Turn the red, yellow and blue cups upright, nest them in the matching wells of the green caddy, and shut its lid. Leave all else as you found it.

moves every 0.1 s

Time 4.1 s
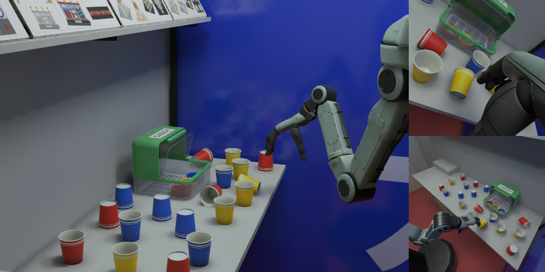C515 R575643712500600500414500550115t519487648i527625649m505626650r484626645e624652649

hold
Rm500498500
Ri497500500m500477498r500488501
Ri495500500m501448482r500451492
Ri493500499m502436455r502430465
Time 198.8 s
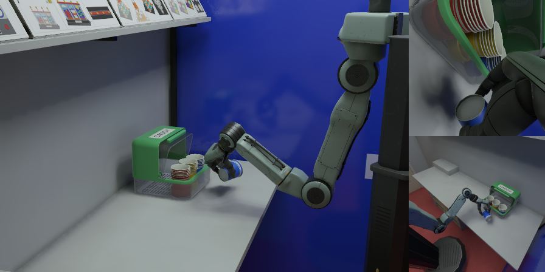C515 R520668725539580546424500565032t519520649i520590650m508553587r487549578e594658654

R506534511
R503526505
R501518501
R499509500
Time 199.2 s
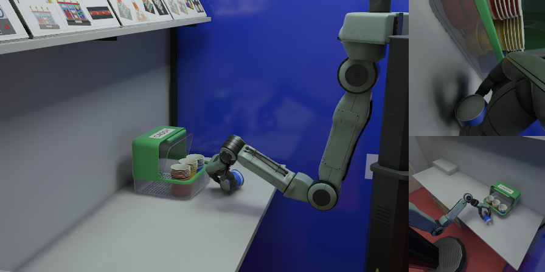C515 R522678728540579547423500564032t519520649i520590650m508553587r487549578e599659653

R499504500
R500501500
hold
Rt501500500
Rt501500500i500499500
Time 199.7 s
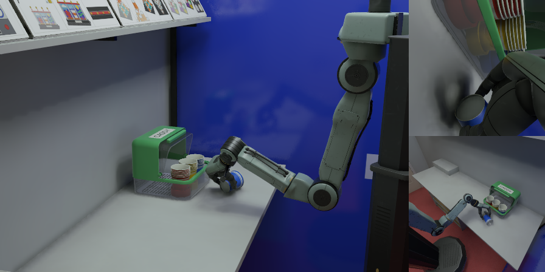C515 R521679728539579547423500564032t520520649i520590650m508553587r487549578e599659653

R500501500t500499500i500501500
hold
Rt499499500i500501500
R500499500t500499500i500502500
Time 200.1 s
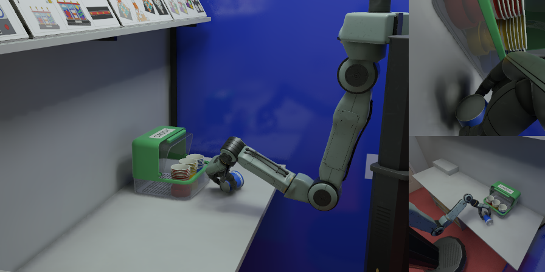C515 R521679728539579547423500564034t520519649i520592650m508553588r487549578e599659653

R500498500t500497500i500503500
R497492496t500494500i500507500
R493485491t500491500i500509500m500500501r500500501
R490482489t500492500i500509500m500500502
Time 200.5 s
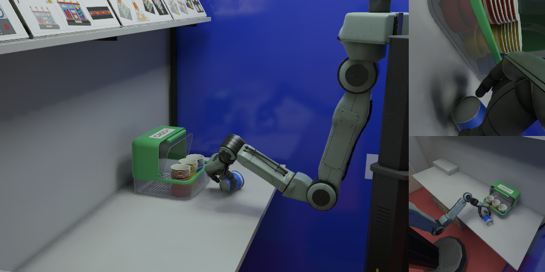C515 R520676726539579547423500564043t519514649i520598650m508553588r487549579e598659653

R490482489
R494488493t500498500
R498495497
hold
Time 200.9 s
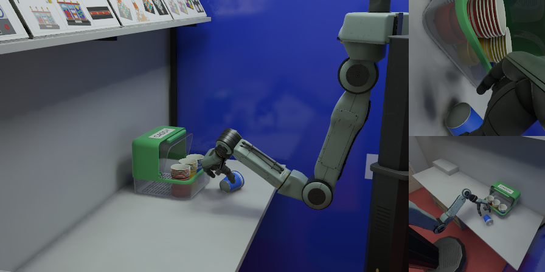C515 R517670723539579547423500564051t520509649i520604650m508553589r487549579e594658653

hold
R502495502497502503500t500501500
R505489503493503506500t500505500i500497500
R510484505490504510500t500508500i500494500
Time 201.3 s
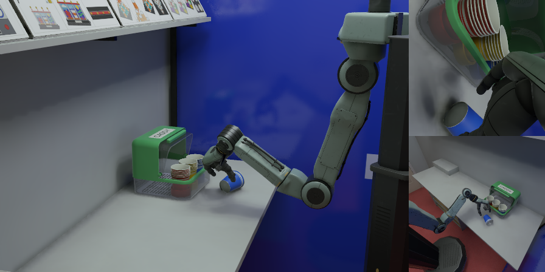C515 R518668723537583542425500566049t519510649i520603650m508553589r487549579e594658654

R516482508487505513500t500510500i500491500
R522481512484507515500t500511500i500490500
R525482515483507516500t500510500i500489500
R526485516483507517500t500509500i500489500
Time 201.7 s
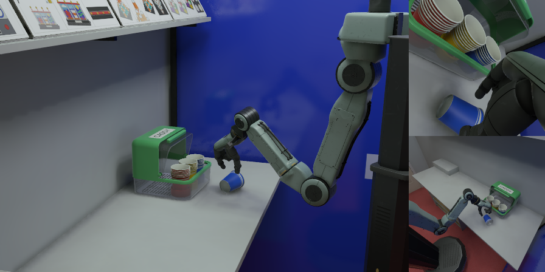C515 R525662726522595523430499572033t519521649i520593650m508553589r487549579e596658659

R526489517483507516500t500509500i500489500
R525493518483507516500t500510500
R523497518483507516500t500508500i501493500
R522502518483507516500t500504500i501494500
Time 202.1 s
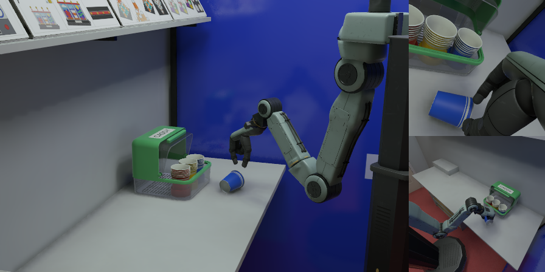C515 R536658733494600493439502579014t519533649i520580651m508553589r487549579e601657665

R521506519483508517500t500501499i500496499
R519511519482508517500t501505498i501493498m500500499r500500499
R517517518482507517500t500501500i500499500m500500501r500500501
R514521516483507517500m500500501
